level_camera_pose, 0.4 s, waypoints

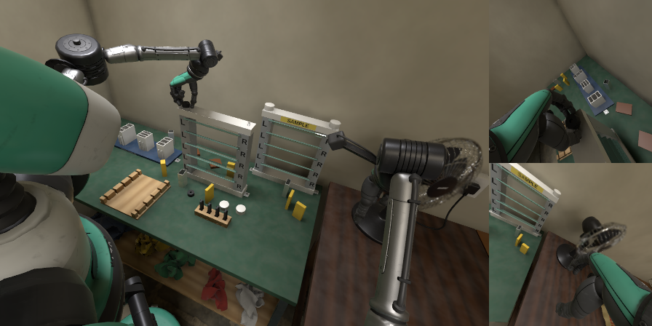R 301 361 338, 2 100 -1, 64 -1 77, 66, tips 15 6 125, 23 87 126, 6 87 126, -10 40 66, -21 39 60. L -182 383 823, 1 100 0, 92 -1 -40, 33, tips 16 -23 124, 23 -71 126, 6 -71 125, -10 -40 66, -21 -39 59. Base. Camera 721, 6 62 78, 99 -10 0
R575590334502600499564499577066t500500500i500500500m500500500r500500500l500500500 L454596456501600500592499460033t500500500i500500500m500500500r500500500l500500500 B500500500

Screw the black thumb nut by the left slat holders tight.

R575590335502600499564499577065r500500499 L454596456501600500550500413009t500491499i500507499m500505499l500500499
